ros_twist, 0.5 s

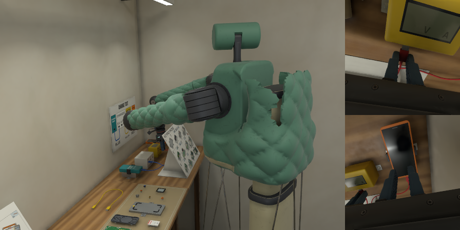R 997 -384 163, 0 0 -100, 44 -90 0, 21. L 815 -268 60, -8 -6 -99, 45 -89 1, 15. Base. Camera -624 1185 791, 66 -72 -23, -74 -67 -3

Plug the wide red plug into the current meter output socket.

right_twist: {linear: {x: 0.000, y: -0.001, z: 0.000}, angular: {x: 0.00, y: 0.00, z: 0.00}}
right_gripper: {position: 0.021}
left_twist: {linear: {x: 0.025, y: -0.061, z: -0.009}, angular: {x: 0.00, y: 0.03, z: -0.02}}
left_gripper: {position: 0.000}
cmd_vel: {linear: {x: 0.000, y: 0.000}, angular: {z: 0.000}}
